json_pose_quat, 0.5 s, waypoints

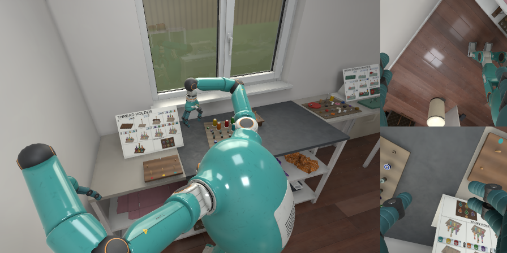R 396 -233 278, 1 1 -100, 29 96 1, 70, tips 0 -49 146, 12 38 147, -12 38 147. L 315 484 359, 0 0 -100, 0 -100 0, 126, tips 0 75 145, 12 -74 147, -12 -74 147. Base. Camera -195 528 892, 52 -65 -56, -80 -60 -6
{"right": {"position": [0.396, -0.233, 0.278], "rotation": [0.003, 0.145, 0.989, 0.005], "gripper": 0.070, "thumb": [0.000, -0.049, 0.146], "index": [0.012, 0.038, 0.147], "middle": [-0.012, 0.038, 0.147]}, "left": {"position": [0.315, 0.484, 0.359], "rotation": [0.002, 1.000, 0.000, 0.000], "gripper": 0.126, "thumb": [0.000, 0.075, 0.145], "index": [0.012, -0.074, 0.147], "middle": [-0.012, -0.074, 0.147]}, "base": [0.000, 0.000, 0.000]}

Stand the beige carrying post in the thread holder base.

{"right": {"position": [0.344, -0.376, 0.270], "rotation": [0.001, 0.262, 0.965, 0.000], "gripper": 0.045, "thumb": [0.000, -0.031, 0.144], "index": [0.012, 0.025, 0.145], "middle": [-0.012, 0.025, 0.145]}, "left": {"rotation": [0.001, 1.000, 0.000, 0.000]}}
